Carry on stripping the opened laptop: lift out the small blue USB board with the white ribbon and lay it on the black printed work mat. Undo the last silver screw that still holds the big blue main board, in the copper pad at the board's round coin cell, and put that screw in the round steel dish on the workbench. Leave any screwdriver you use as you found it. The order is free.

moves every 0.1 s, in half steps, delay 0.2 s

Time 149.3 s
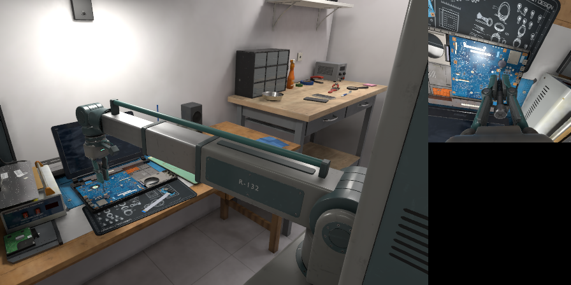C523 R404617465503600495439498421009e423562453

R496502500500642500500
R496502500500640500500
R494500500500640500500
R494500502500640500500
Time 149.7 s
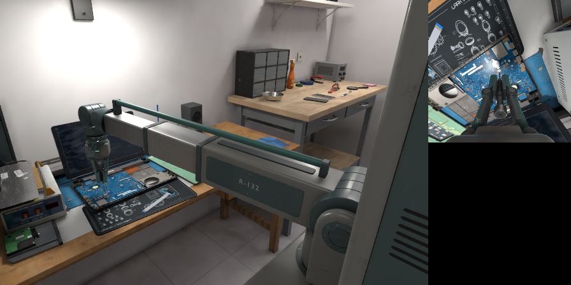C523 R404617465499600494401498488009e424562453

R496500501500640500500
R497500503500640500500
R497500503500640500500
R498500505500640500500
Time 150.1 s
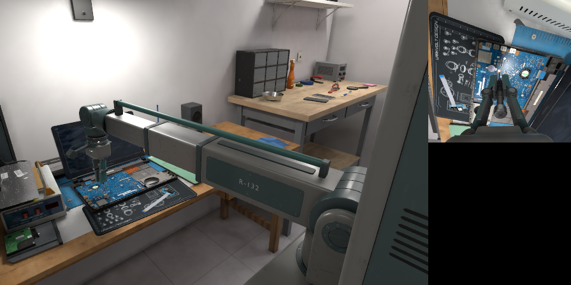C523 R403618465496600497421499561009e425562452

R498500505500640500500
R500500506501640502500
R500500504501634502500
R501500504500598500500
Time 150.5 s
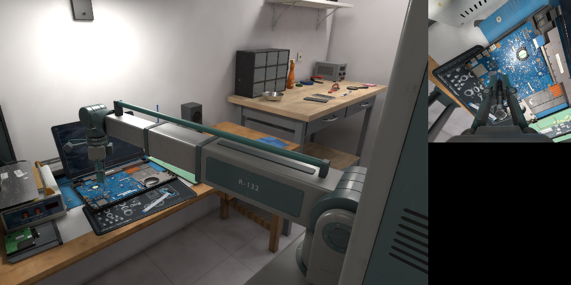C523 R402618466495600501487499599009e426562451

hold
R500500500
R500500500500506500500
hold
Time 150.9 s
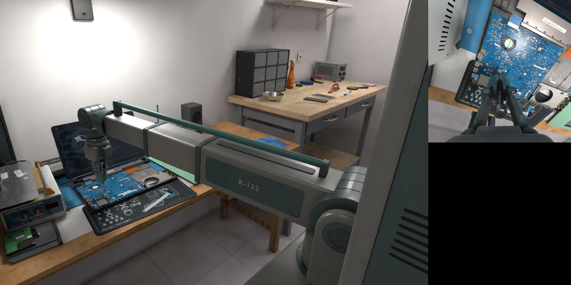C523 R403618466495600504538498592009e426562450

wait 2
R499502498
R497504499
R497506499
R498506501
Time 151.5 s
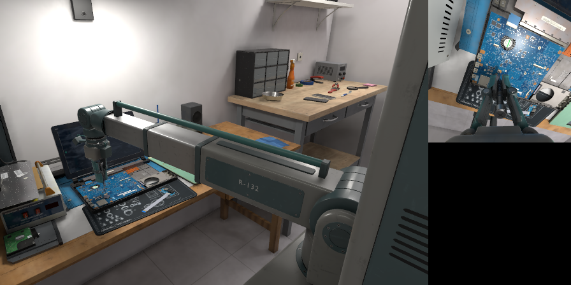C523 R403618466495600504540498592009e426562450

R500506500
hold
hold
R500508500
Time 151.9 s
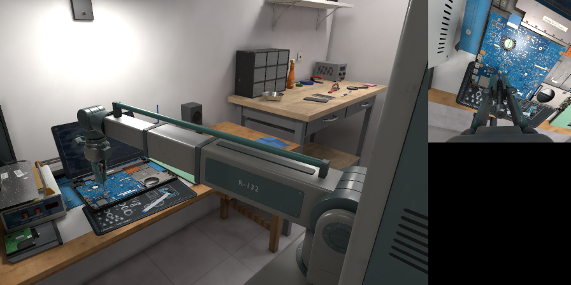C523 R402619466495600504540498592009e425563450

R500514500500494500500
R499514498500462500500
R499516498500424500500
R497516499499394498500
R497516499499380498500
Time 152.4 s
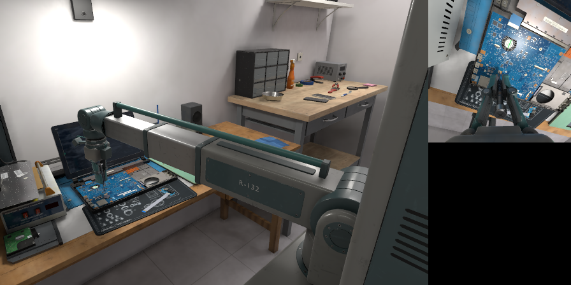C523 R402619466495600504535498594009e425563450

R496516500499374498500
R494516500500374500500
R492516501501374502500
R489514500501376502500
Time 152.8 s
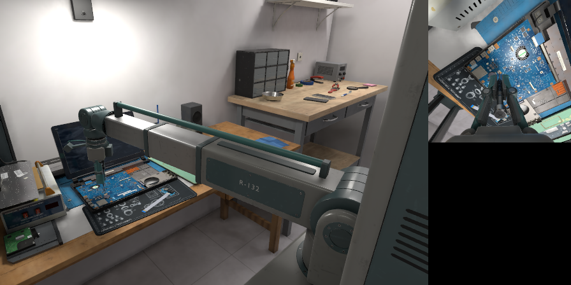C523 R402619465495600500475499597009e425563451

R489514500499394503500
R491516499500412504500
R490514497500428506500
R492514497500436506500
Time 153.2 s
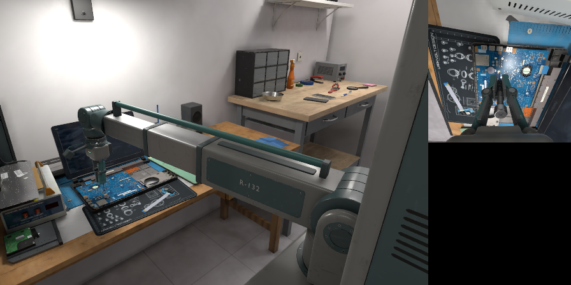C523 R402619465498600496420501560009e423563453

R492514497500438506500
R492514497498438505500
R492514497498438505500
R491514495498438505500
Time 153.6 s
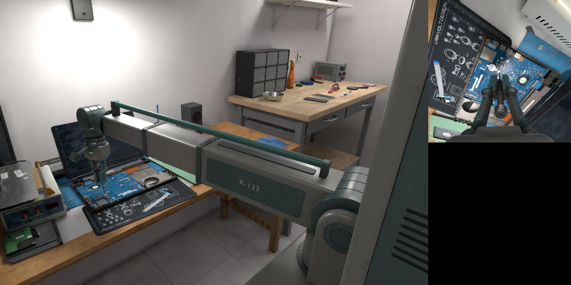C523 R402619464500600496404501527009e423563453

R493514494498438505500
R493516494498438505500
R495514493496438506500
R495514493496440506500
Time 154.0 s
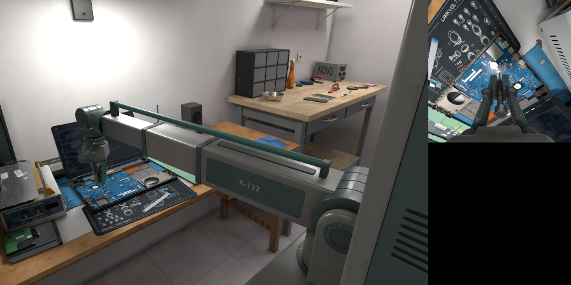C523 R403619464501600495400501494009e422563452

R495514493495440504500
R497516493495438504500
R497516493494438502500
R497514493494438502500
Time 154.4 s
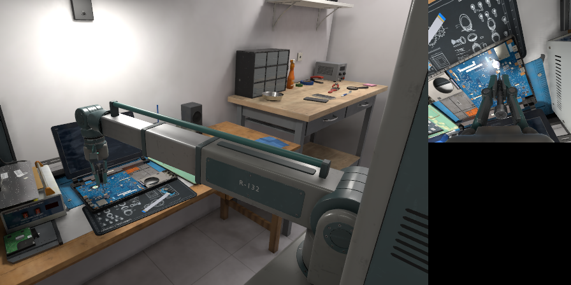C523 R403619464502600496407501462009e422563452

R499516492494438502500
R499516492494438502500
R499516492494438502500
R501516491494438500500
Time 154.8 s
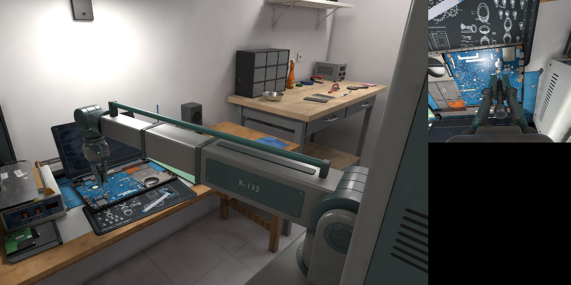C523 R404619464504600497425501434009e422563451

R502516493494438500500
R502516493494438500500
R502516493494440500500
R502516493493440498500
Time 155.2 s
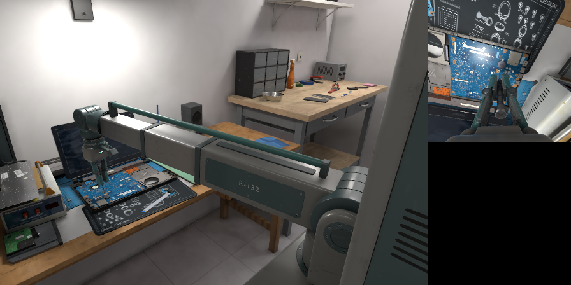C523 R404619464505600499451501413009e422563450

R504516494493440498500
R504516494493438498500
R504516494493438498500
R504516494492438497500
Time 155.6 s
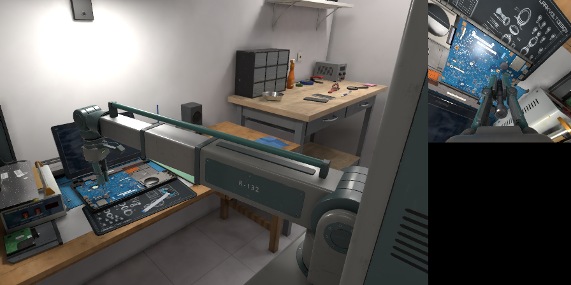C523 R404619464505600501482501402009e422563450

R505516496494438496500
R505516496494438496500
R507516495494438496500
R507516497494440496500
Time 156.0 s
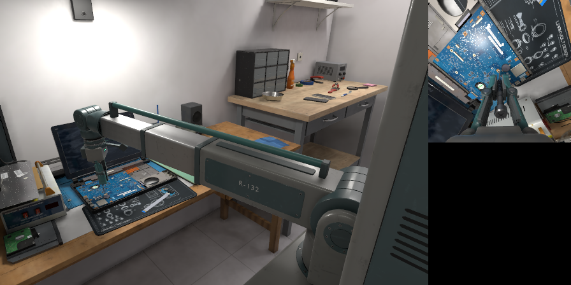C523 R405619465505600502515501401009e422563449

R507516497494440496500
R506516500496440495500
R506516500496438495500
R506516500495438493500
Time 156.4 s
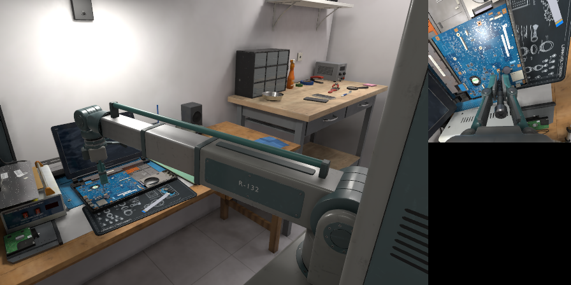C523 R405619465504600503546501411009e423563449

R506516500497438493500
R507516502498440494500
R507516502498440494500
R507516502498440494500
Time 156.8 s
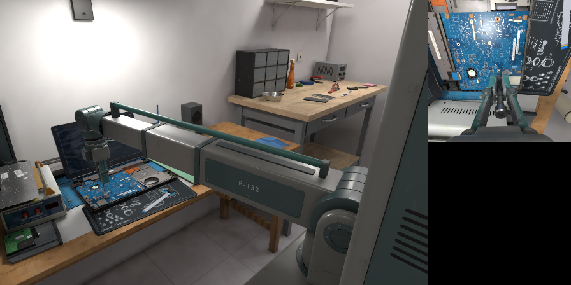C523 R405619466503600504573501432009e424563449

R506516504498438494500
R506516504500438494500
R506516504500438494500
R506516504502440493500
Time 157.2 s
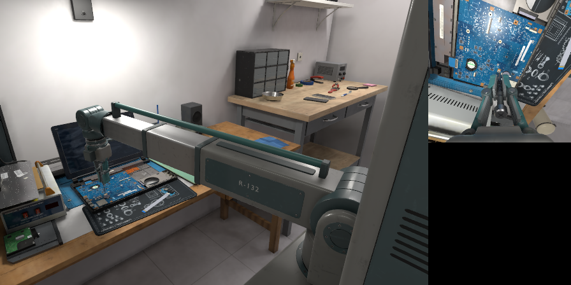C523 R405619466501600505591501459009e425563449

R504516505502440493500
R505516507502440493500
R505516507502440493500
R503516507502438495500
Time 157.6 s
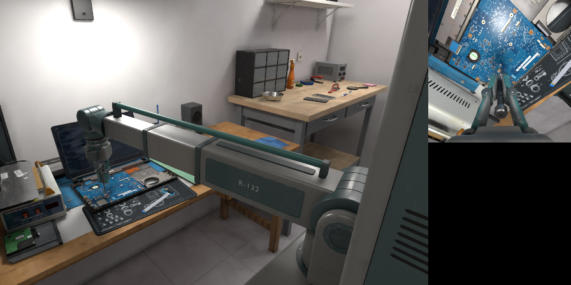C523 R404619466499600505600501491009e425563449

R503516507502438495500
R503516507502438495500
R501516508504440494500
R501516508505440496500
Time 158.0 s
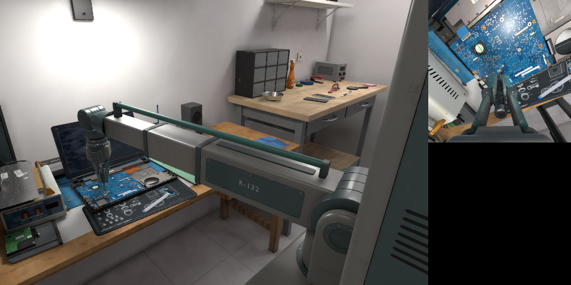C523 R404619467498600505597501524009e426563450

R501516508505440496500
R501516508505442496500
R501516508505458496500
hold
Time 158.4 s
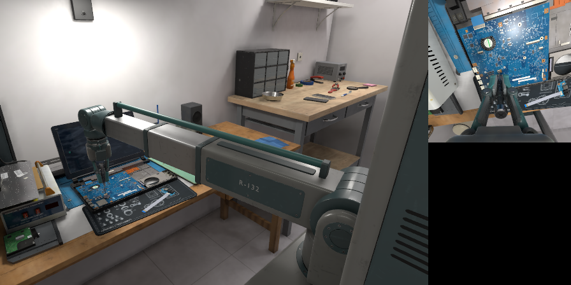C523 R404619467497600504584501555009e426563450

hold
hold
hold
hold
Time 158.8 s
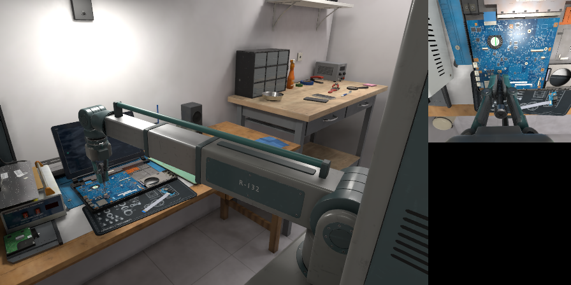C523 R403618467496600503573500569009e426563450

hold
R499510503
R497504499
R497498497
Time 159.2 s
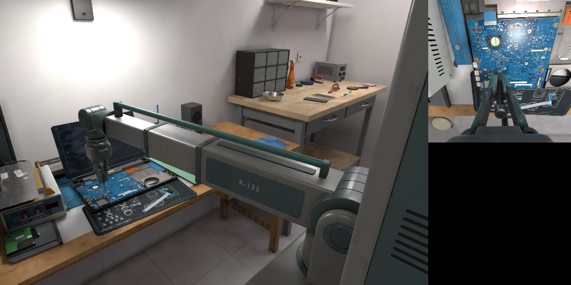C523 R403618467496600504573500569009e426563450

R497494499
R499490498
R499486498
hold
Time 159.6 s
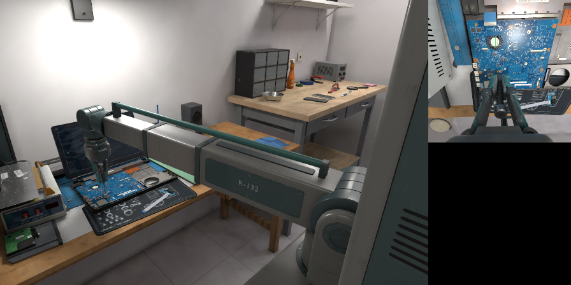C523 R403618467498600505573498569009e425563449

R500494500
hold
hold
hold
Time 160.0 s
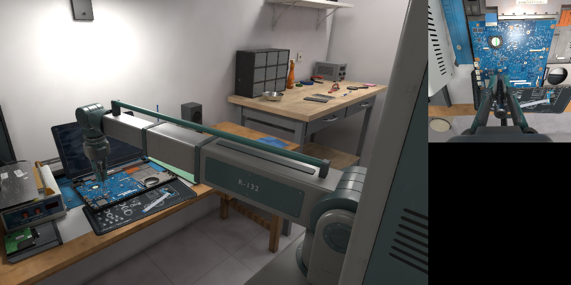C523 R403617466498600506572498569009e425561449

R501500502500542500500
R503500501500586500500
R503500503500622500500
R505502502500636500500
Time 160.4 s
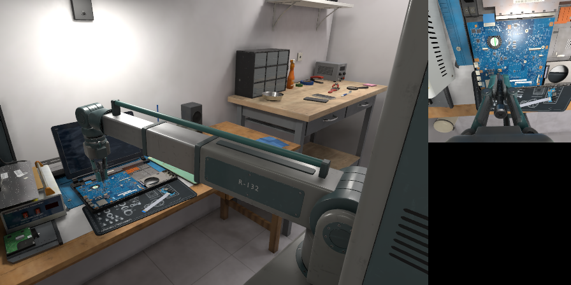C523 R403616466498600506579498561009e425561449

R505502502500638500500
R506502500500640500500
R506500498500640500500
R504500499500640500500
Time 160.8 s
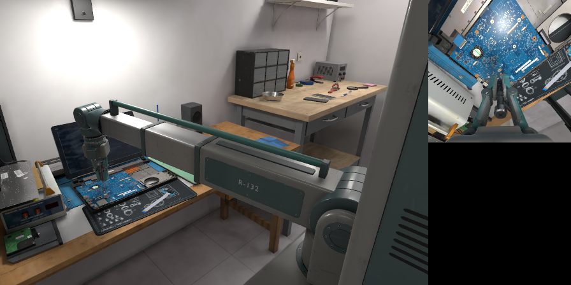C523 R404617467502600505600498492009e423561449

R503500497500640500500
R503502497500640500500
R502502495500640500500
R502502495500640500500
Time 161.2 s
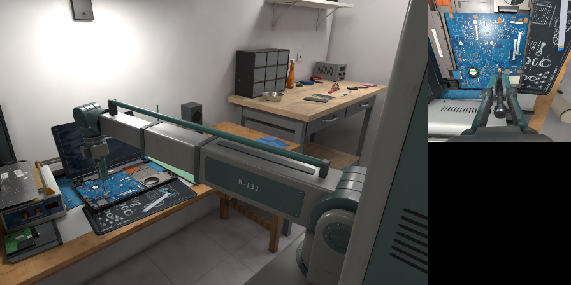C523 R404617466505600502565498424009e422561450

R500500496500640500500
R498500494500640500500
R498500494500640500500
R498502494500640500500
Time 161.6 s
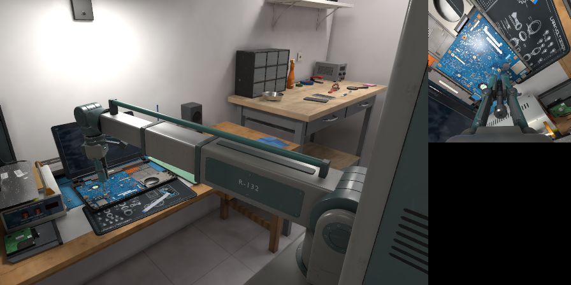C523 R405617465506600498492498400009e422561452

R497502497500640500500
R497502497500640500500
R496500500500640500500
R495500498498640501500
